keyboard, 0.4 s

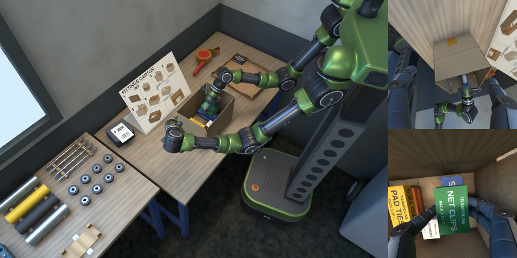R 95 1263 1048, -12 99 10, 60 0 80, 50, tips 0 -33 145, 12 33 146, -12 33 147. L -39 1117 791, 36 78 52, -58 -25 77, 126, tips 0 75 146, 12 -74 147, -12 -74 146. Base. Camera 1368, 0 82 58, 100 -1 0

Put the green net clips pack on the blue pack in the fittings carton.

R> d1 f14 x15
